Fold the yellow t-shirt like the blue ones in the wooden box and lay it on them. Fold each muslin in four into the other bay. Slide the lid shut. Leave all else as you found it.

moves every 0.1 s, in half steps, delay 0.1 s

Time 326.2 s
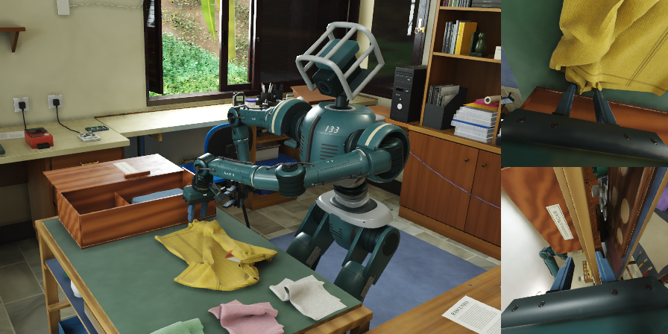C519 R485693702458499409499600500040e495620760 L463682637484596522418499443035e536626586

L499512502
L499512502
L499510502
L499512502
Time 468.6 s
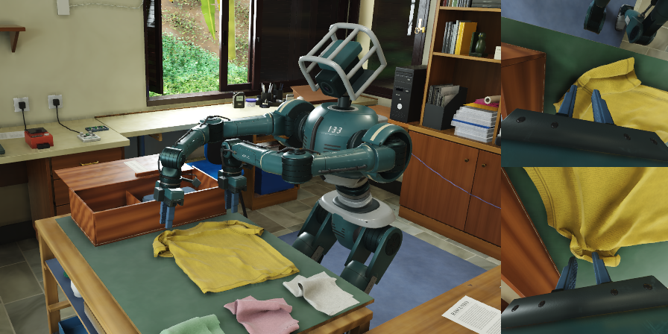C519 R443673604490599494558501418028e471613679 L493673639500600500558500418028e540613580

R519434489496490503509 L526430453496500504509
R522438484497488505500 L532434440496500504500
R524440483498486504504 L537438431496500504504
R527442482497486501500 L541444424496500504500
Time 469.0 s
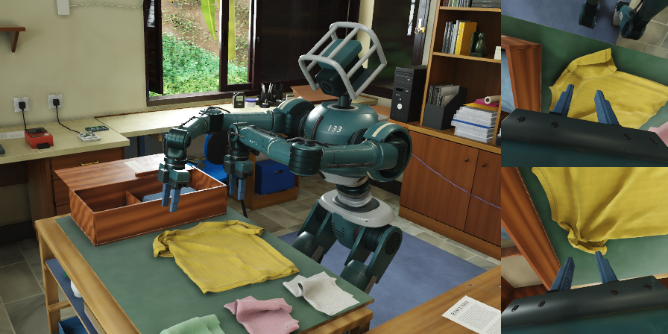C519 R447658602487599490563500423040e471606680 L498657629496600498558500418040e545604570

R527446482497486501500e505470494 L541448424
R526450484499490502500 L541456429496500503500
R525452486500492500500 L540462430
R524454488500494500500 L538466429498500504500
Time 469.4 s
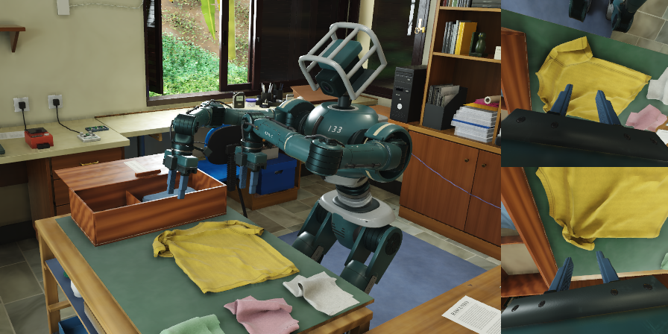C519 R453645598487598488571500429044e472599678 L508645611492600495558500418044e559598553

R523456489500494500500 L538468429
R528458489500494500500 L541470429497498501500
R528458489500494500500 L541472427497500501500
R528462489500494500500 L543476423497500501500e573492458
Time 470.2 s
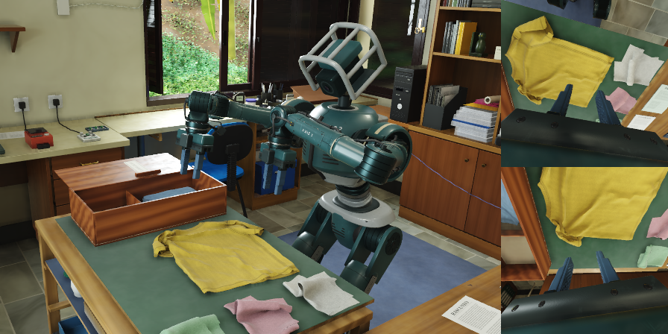C519 R464628594488598486576500435044e476591674 L525634580489599492558500418044e588597535

R513488497500498500500 L522496462
R507494499 L510500480
L503500495
R500500500
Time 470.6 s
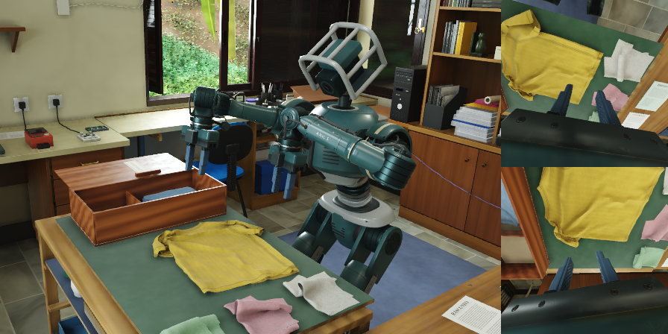C519 R467626593489598486577500436044e476591673 L529633573488599492558500418044e594598534

hold
L499500497
R505504503500494500500 L497500487500506500500
R512508506500488500500 L492502476499512502500
R521514506500482500500 L486502461498520504500
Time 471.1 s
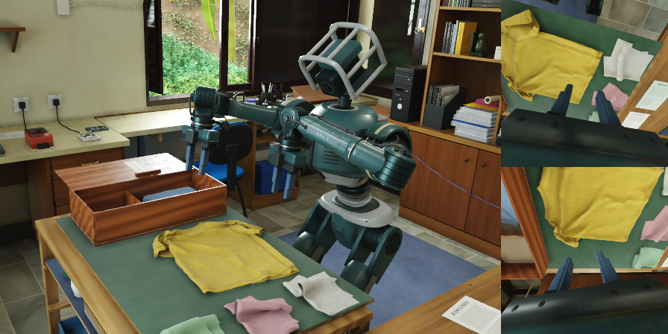C519 R467626593489598486578500437044e476591673 L528633572488599492556500417044e594598534

R530520506500478500500e493506514 L480502450496526503500
R538526505500474500500e493508514 L478504442499532502500
R542528506500470500500 L477508439499534502500
R545530500501468498500 L476510441499536502500
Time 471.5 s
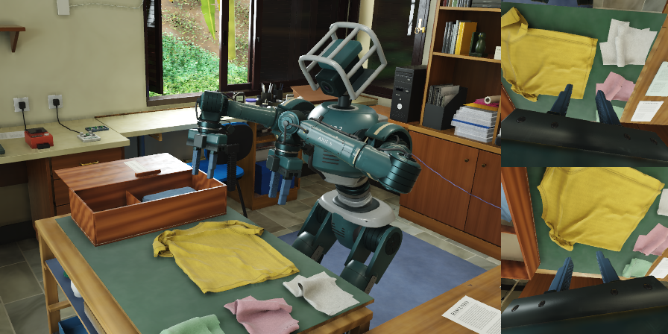C519 R474631595491598484588500453044e474593677 L524634560485599494537500407044e598601532

R547530497503468499500 L472510444499536502500
R549532496502468501500 L470512449499536502500
R550534494500468500500 L469512455499536502500
R551536492500468500500 L468512461499536502500
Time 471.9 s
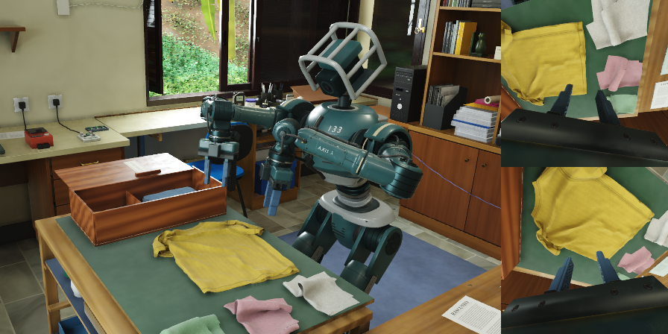C519 R485637594495598483597501475044e473598676 L518636548483599499511500401044e597604532

R552536490500468500500 L466512465498536499500
R556538486500468500500 L463514470498536499500
R558538482500468500497 L460516473498536499500e469498509
R564542476503466499500 L459520475499536497500
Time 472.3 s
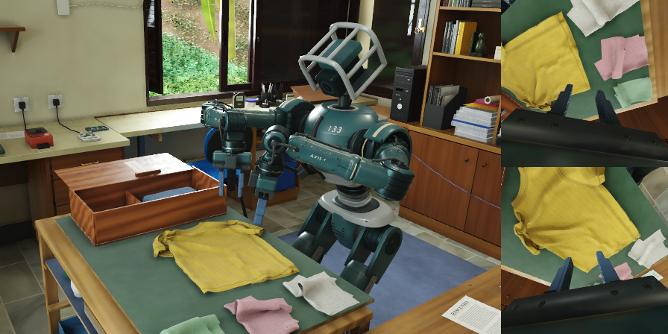C519 R496645592499598482600500499044e474602671 L510639541484599503484500401044e590605534

R568542472503466499500e518512460 L461522476498536495500
R571544466500466500500e523514454 L462526478498536495500
R573544463500466500496 L462526478497536496500
R572548460502468501500 L464528482496536496500
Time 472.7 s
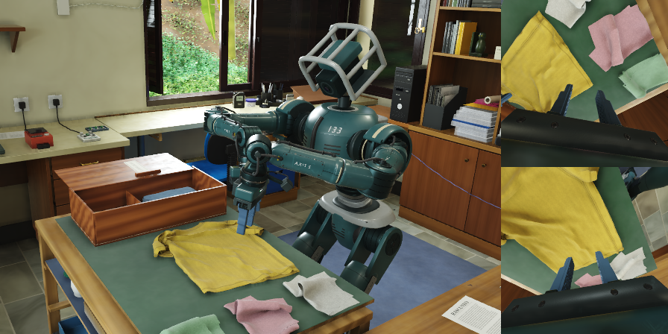C519 R511655585504599484597500525037e479606661 L502644536488599506458501409044e580606538

R568550458502470501500 L469530486496534496500e456500520
R564554458500472500500 L473532491496534496500e459500520
R558558460502474501500 L477532493496536496500
R551558461503478504500 L481534497496534496500
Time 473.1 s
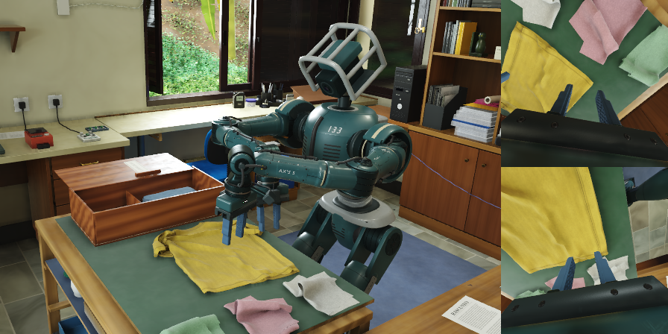C519 R526666576507599487589499546037e488612649 L495651534494600506436501423044e571607542

R542554465503482504497 L484534501496528498500
R534544472502486501500 L487526503496522498500
R523532480502490501500 L492518503496516498500
R512516490 L496510503498508499500
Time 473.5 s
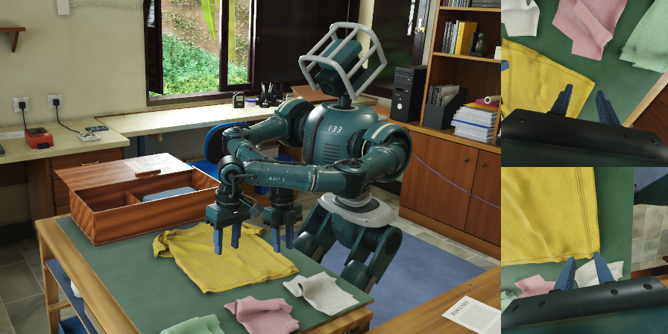C519 R534676570507599490583500556034e495616642 L492656534497600505423500437044e567609545

hold
R498500499
hold
R500500500 L500500500
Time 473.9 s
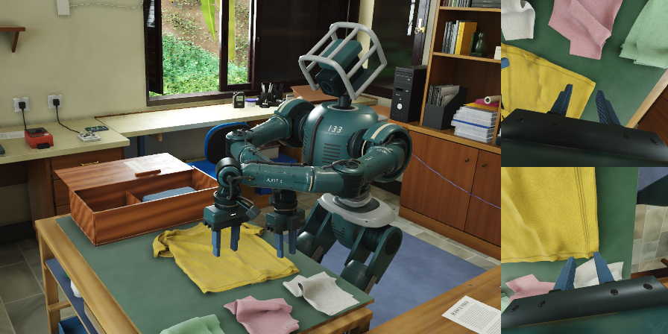C519 R535678569507599490582500558034e497617641 L492658534497600504420500439044e567610545

R502506501
R504512500500500500497
R504518500
R507522499499500502500
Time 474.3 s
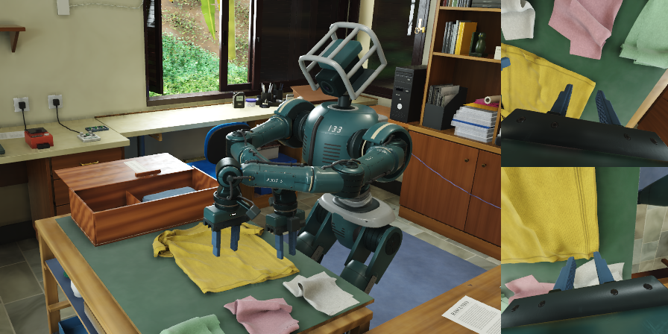C519 R536680569507599490582500558031e498619641 L492658534497600504421500439044e567610545

R507526499501500503500
R505528498
R503528499502500501500
R501526498502500501500
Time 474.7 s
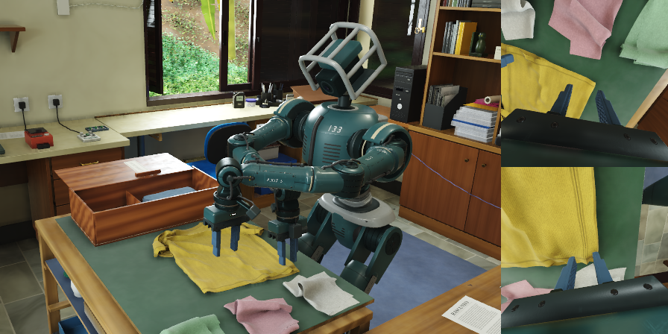C519 R537685569506599491582500558031e500622640 L492658534497600504421500439044e567610545

R501520498501500503500
R501514498501500503500
R500506500502500501497
R500502500
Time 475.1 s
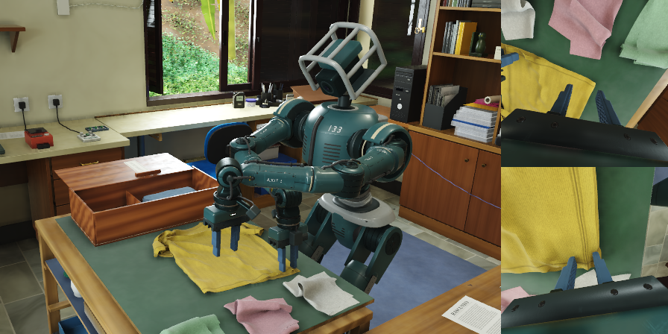C519 R537689568505600492582501558031e501623639 L492658534497600504421500439044e567610545

hold
hold
hold
hold
R500500500500500500494
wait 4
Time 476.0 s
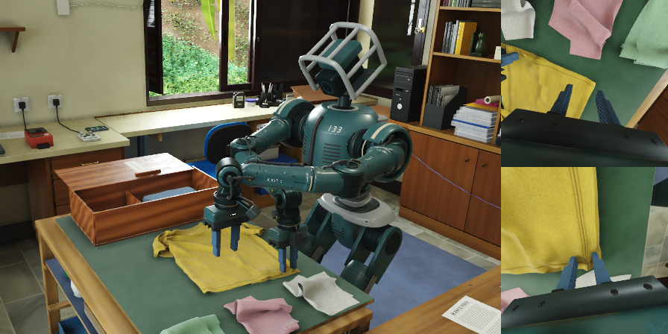C519 R537689568505600493582500558023e501623639 L492658534497600504421500439044e567610545

hold
hold
hold
R500500500500500500492
hold
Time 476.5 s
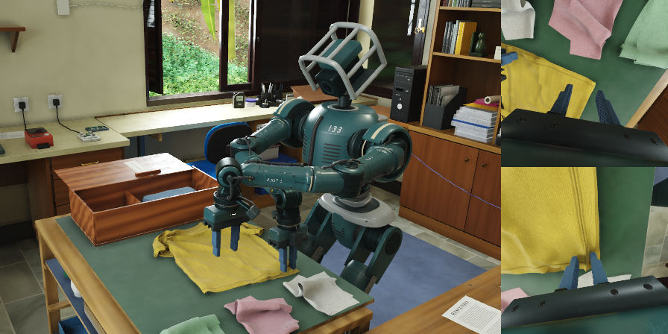C519 R537689568505600493582500558014e501623639 L492658534497600504421500439044e567610545

hold
hold
R500500500500500500494
hold
hold
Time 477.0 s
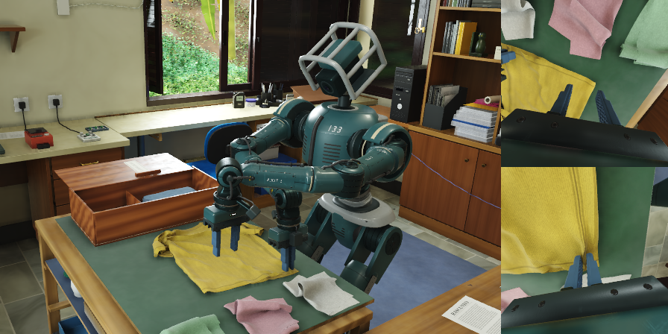C519 R537689568505600493582500558006e501623639 L492658534497600504421500439044e567610545

R500500500500500500503
R500500500500500500495
hold
hold
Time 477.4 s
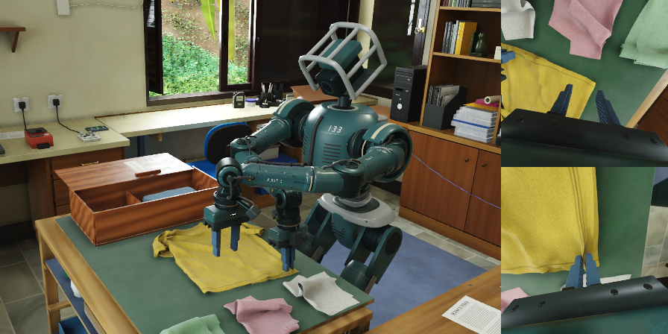C519 R537689568505600493582500558002e501623639 L492658534497600504421500439044e567610545

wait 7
R500498500
R502494501
R503490504
R504490504
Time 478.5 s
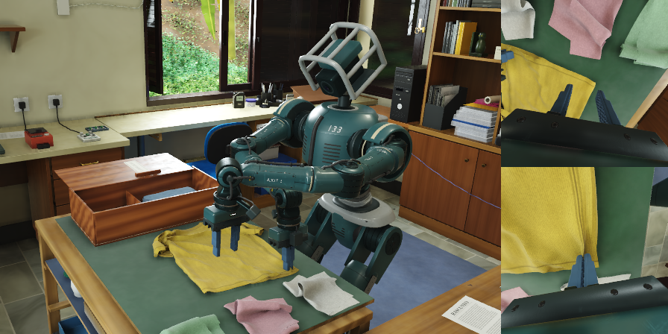C519 R537689568505600493582500558002e501623639 L492658534497600504421500439044e567610545

R505490503
R505490503
hold
hold
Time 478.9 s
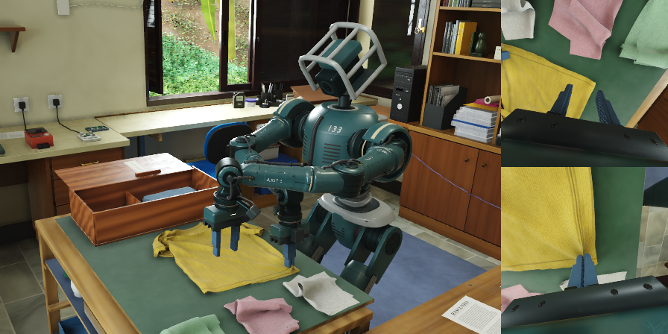C519 R538686569505600493582500558002e501622639 L492658534497600504421500439044e567610545

hold
hold
R505500503498500499500
R512500506496500498500
R519500512496500496500
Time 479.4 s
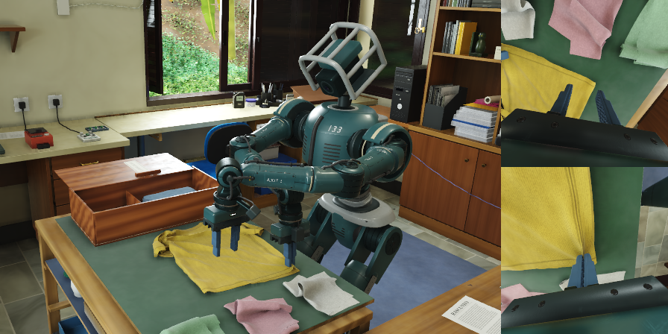C519 R539686570505600492582501558002e500622639 L492658534497600504421500439044e567610545

R525500517494500495500e486498511
R529498519492500494500
R532498521492500494500
R532500521492500494500
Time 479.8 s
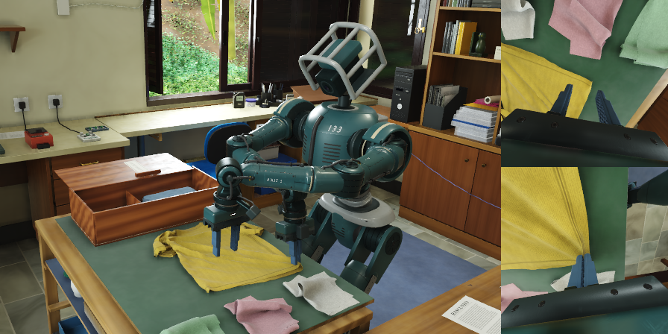C519 R544686573508599487582501558002e498622641 L492658534497600504421500439044e567610545

R532500521491500491500
R532500521491500491500
R532498521492500494500
R533498519492498494500
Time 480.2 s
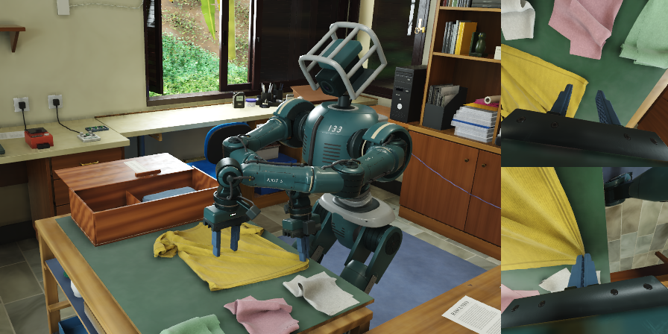C519 R551686577514597481582500557002e494624644 L492658534497600504421500439044e567610545

R528500516494500495500
R521500513496500496500
R515500510495500497500
R508500506
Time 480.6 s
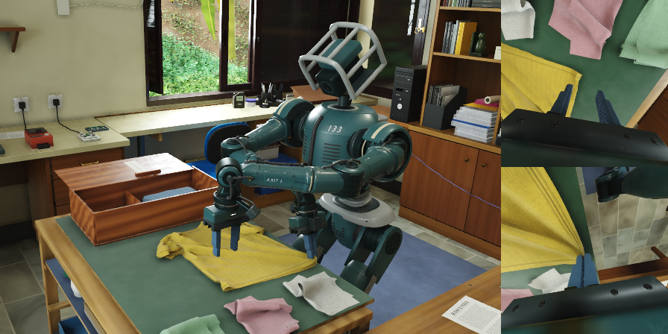C519 R557685581517595475582500557002e493626646 L492658534497600504421500439044e567610545

hold
hold
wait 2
L500508504
L500516509500502500496
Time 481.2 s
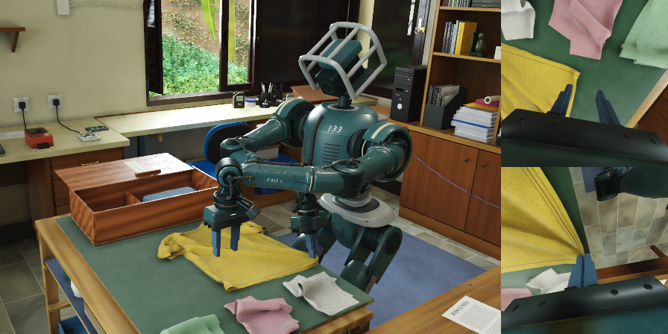C519 R557685581517595474582500557002e493626646 L492658534497600504421500439044e567610545

L500526513
L501532516500504500500
L501538516
L501542516500502500496
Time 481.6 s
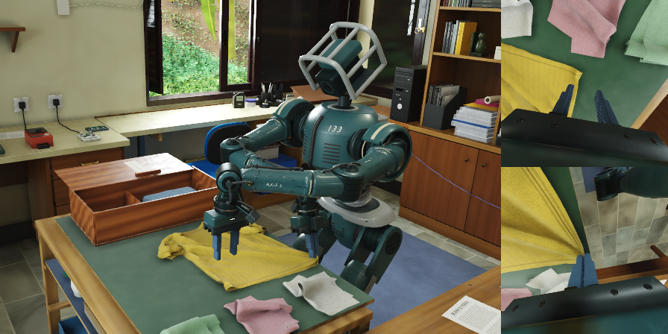C519 R557685581517595474582500557002e493626646 L492663537498600504419500441040e568612545

L500544518498502499500
L501544516498502499500
L500544513498502499500
L501546512e499514502
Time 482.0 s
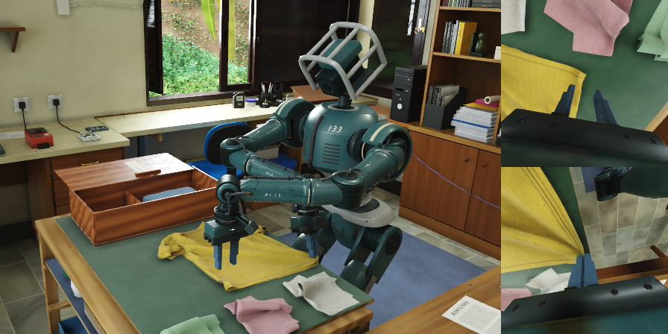C519 R557685581517595474582500557002e493626646 L492673541498600503418500442036e568618545

Re498492499 L501546512496500498500
L501544507495500497500
L500542504
L501538503
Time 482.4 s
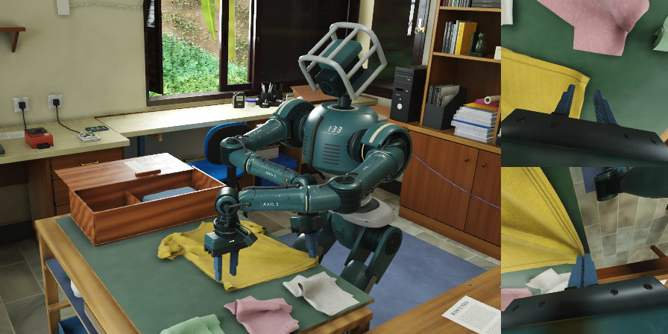C519 R557685581517595474582500557002e493625646 L492683543500600500418500442036e567622546

L501530503
L500522500
L500512500
L500504500
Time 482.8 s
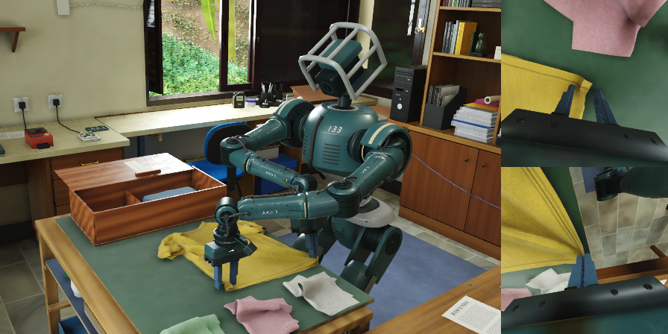C519 R557685581517595474582500557002e493625646 L492689543500600500418500442036e567624546

hold
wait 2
L500500500500500500491
hold
hold
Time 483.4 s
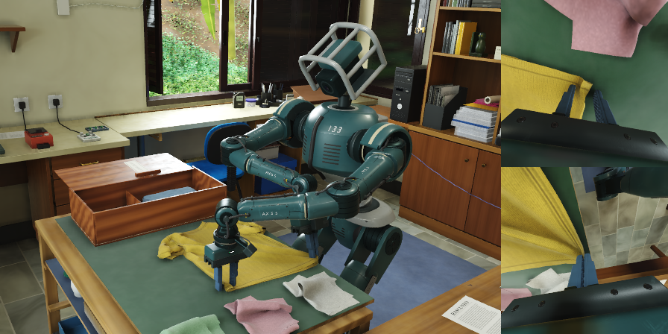C519 R557685581517595474582500557002e493625646 L492689543500600500418500442027e567624547

hold
L500500500500500500491
hold
hold
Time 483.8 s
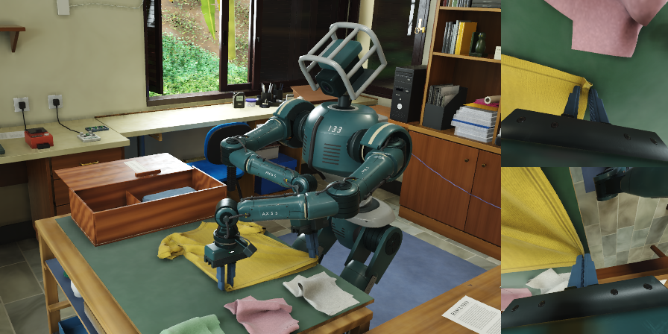C519 R557685581517595474582500557002e493625646 L492689543500600500418500442018e567624547

hold
L500500500500500500491
hold
hold
hold
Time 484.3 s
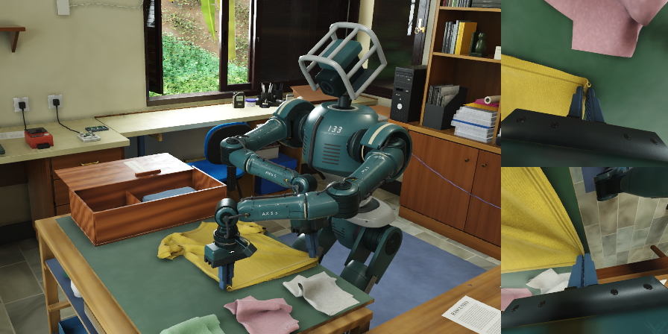C519 R557685581517595474582500557002e493625646 L492689543500600500418500442008e567624547

L498502499500500500495
hold
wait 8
L500498500
L500494500
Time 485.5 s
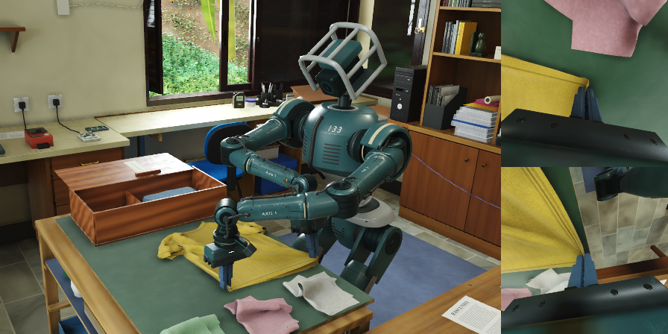C519 R557685581517595474582500557002e493625646 L492689543500600500418500442003e567624547

L500490500
L500488500
L500488500
L500488500
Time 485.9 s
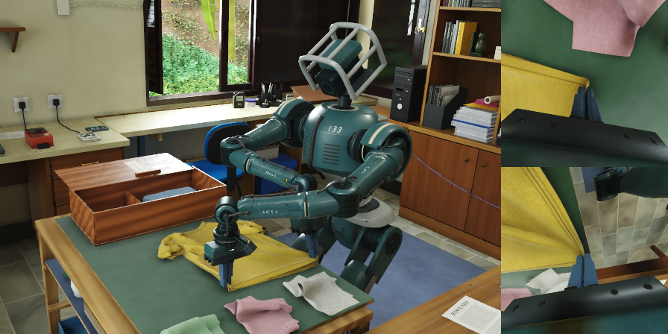C519 R557685581517595474582500557002e493625646 L492687543500600500418500442003e567623546

L500488500
L498488499
hold
hold
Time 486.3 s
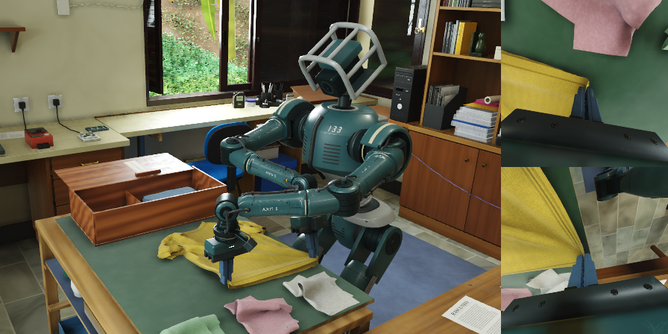C519 R557685581517595474582500557002e493625646 L492685543500600500418500442003e567622546

hold
R494486499502500501500 L496486498
R487468500504502502500 L492470498
R477450502505502503500 L485452499501496503500
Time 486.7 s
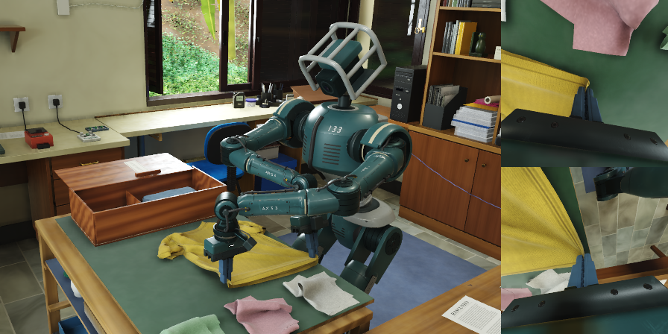C519 R556683581517595475582500557002e492623646 L491683543500600500418500443003e566621546

R470438507505504503500 L479442501504494504500
R463428511505504503500 L474430503506494505500
R461422516504504502500 L470426510508494506500
R456422525502506501500 L466424519512492508500e479462514
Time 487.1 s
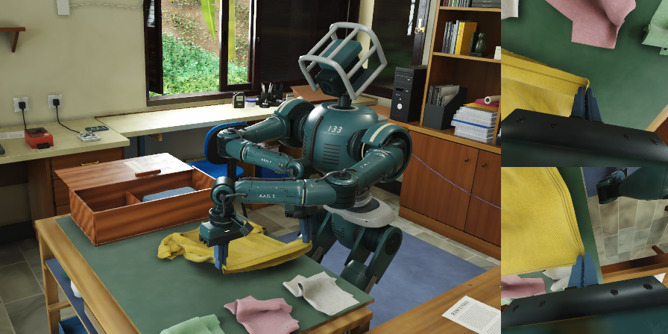C519 R551672582515596478583500555002e490617648 L487671543497600503420500440003e564617547

R454424533 L461424525514488512500
R452426537500504500500e466458545 L457426532517486515500
R453428539500506500500 L456428538519486516500
R454430542502506501500 L455428540518486518500
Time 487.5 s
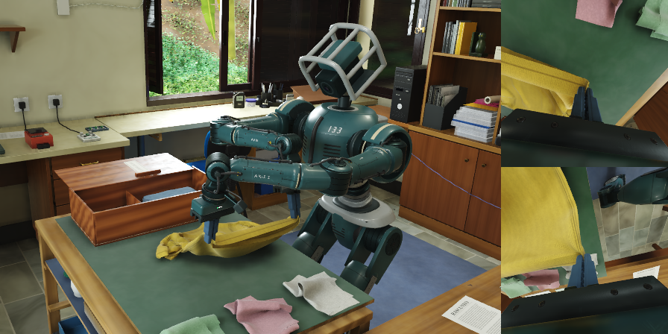C519 R539653590513596477585500552002e481606659 L478653549487598514426500433003e559608552

R453428544502506501500 L457428541518486518500
R457428545501506498500 L460428543516486517500
R460428545499508497500 L463426542515486519500
R462426544498508499500 L463426542515488519500
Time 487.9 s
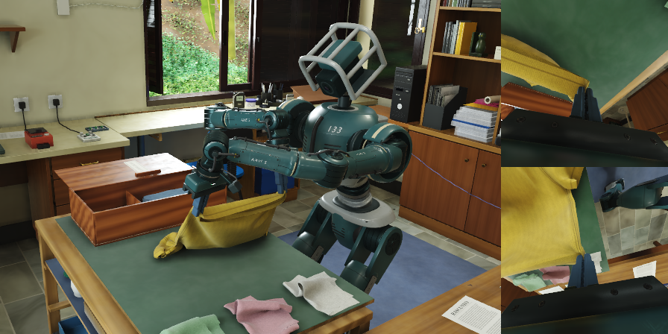C519 R530637600513596477588500548002e475599670 L469637558473593524433500425003e557604554

R462426544496508498500 L465428543515488519500
R462426544495510497500e485468560 L465426543513486518500e495472509
R461426545493510496500 L464426545513486518500
R464426545493510496500 L464426545513488518500
